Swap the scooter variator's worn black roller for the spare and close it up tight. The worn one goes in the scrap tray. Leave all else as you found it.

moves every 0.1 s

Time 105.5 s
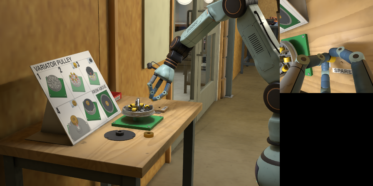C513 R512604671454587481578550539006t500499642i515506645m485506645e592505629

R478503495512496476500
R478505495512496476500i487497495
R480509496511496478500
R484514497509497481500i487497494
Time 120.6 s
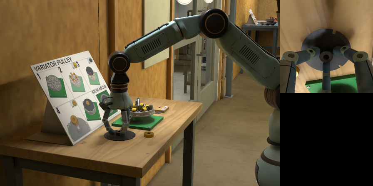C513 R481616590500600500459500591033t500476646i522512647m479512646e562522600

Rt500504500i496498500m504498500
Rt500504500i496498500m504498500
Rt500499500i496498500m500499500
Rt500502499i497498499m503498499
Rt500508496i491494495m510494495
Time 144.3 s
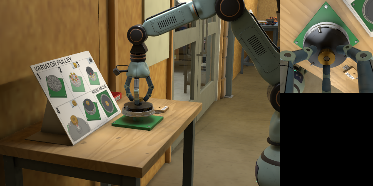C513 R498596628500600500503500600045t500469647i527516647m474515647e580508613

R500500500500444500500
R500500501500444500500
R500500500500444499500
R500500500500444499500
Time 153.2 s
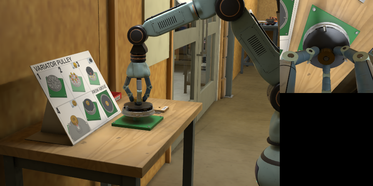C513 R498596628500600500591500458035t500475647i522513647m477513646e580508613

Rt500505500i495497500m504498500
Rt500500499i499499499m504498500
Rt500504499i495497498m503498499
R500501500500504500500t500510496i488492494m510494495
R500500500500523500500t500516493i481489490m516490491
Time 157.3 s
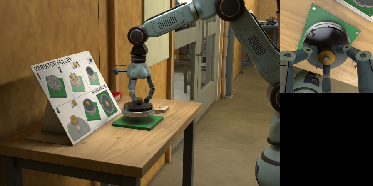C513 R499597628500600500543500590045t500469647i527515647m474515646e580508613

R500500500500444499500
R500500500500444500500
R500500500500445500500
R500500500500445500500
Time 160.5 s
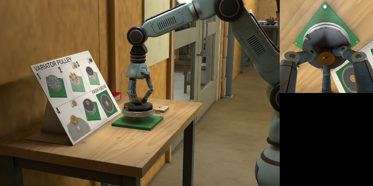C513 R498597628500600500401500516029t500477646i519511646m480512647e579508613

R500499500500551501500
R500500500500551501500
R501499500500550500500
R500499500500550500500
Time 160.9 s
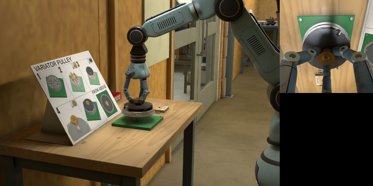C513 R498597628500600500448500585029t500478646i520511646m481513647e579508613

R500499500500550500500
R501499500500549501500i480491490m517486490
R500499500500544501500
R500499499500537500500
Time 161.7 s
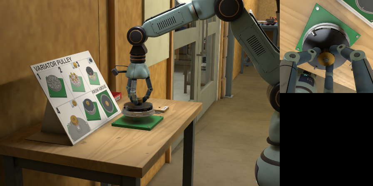C513 R498597628500600500534501594029t500478646i521504646m484518646e579508613

R502499499501501500500i476504491m509474490
hold
Ri476506490m509473489
R502499499500502500500t501517492i472504488m512470486
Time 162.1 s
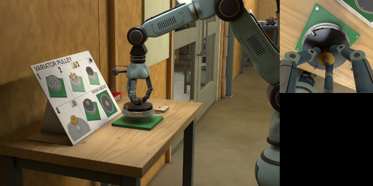C513 R498597628500600500535500594029t500478646i520505646m484517646e579508613

R502499499500511500500t501524488i465500482m519466479
R502499499500518500500t501524487i464500481m520464478
R502499499500514500500t501524486m519464477
R502499499t501524487i464502481m518463478
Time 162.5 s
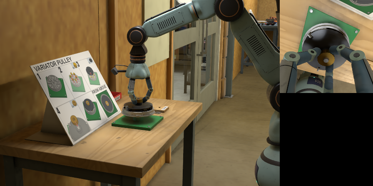C513 R498597629499600500549500587028t500478646i520504645m484518646e579508613

Rt501524486i464503481m518462477
Rt501524487i464504481
Rt501519491i471502487m516469484
Rt500507498i491499497m507490496
Rt500499500i501500500m499500500
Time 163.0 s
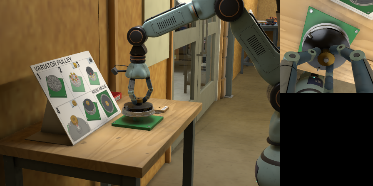C513 R498597628500600500550500587029t500478646i521504646m484519646e579508613

Rt500497500i502502500m497501500
Rt500495499i503503499m495501500
Rt500490500i508509500m489502500
Rt500492500i509510500m490499500
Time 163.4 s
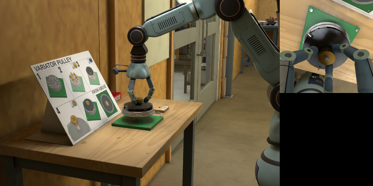C513 R498597628500600500551500586044t500469646i527509646m477520646e580508613

Ri505510501m493498501
R500498500t500499500i500505500m497497500
R500488500i498502500
R502477501500500501500m499499500
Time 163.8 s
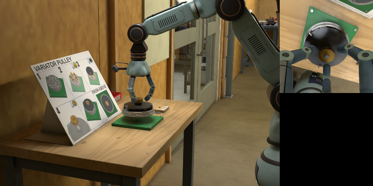C513 R498594628500600500551500586051t500467646i530516646m472517646e580508613

R509472506502500506500
R516472511504500512500t500493500i505504500m493503500
R522475514506500516500t500481500i516510500m483509500
R525478516507500518500t500471500i525515500m474514500
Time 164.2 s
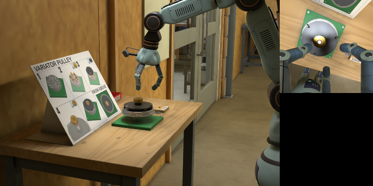C513 R505582633480598507550504586074t500454647i539522647m461522647e596499610

R526481517508500519500t500464500i531518500m469518500
R526483517508500519500t500470500i527515500m473516500
R526483517507500520500t500481499i517510499m483510499
R525484516507500519500t500493500
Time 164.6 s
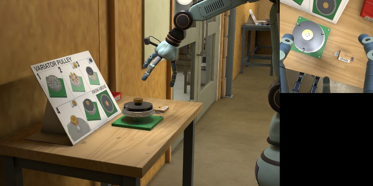C513 R516574641453586518549508587142t500418646i570540647m430540647e620492604

R522486514506500516500t500498500
R517489512505500513500
R512492509504500509500
R508495506503500506500
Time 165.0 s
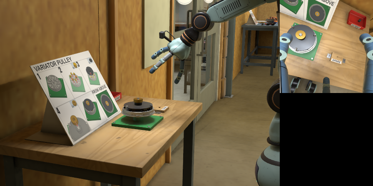C513 R522569645439575524547510588142t500417647i570541646m430541647e634492598

R504498503
hold
hold
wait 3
R500500499
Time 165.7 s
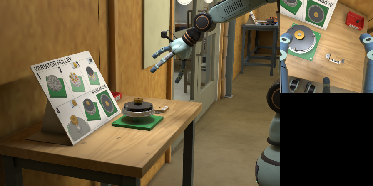C513 R523569646438574524547510588142t500417647i570541646m430541647e635492597

hold
hold
hold
hold
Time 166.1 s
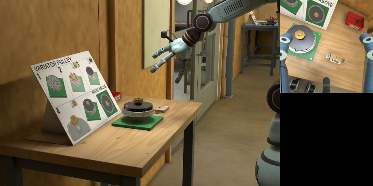C513 R523569646438574524547510588142t500417647i570541646m430541647e635492597

hold
hold
hold
hold
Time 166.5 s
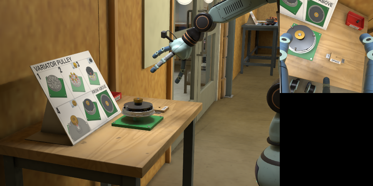C513 R523569646438574524547510588142t500417647i570541646m430541647e635492597

done
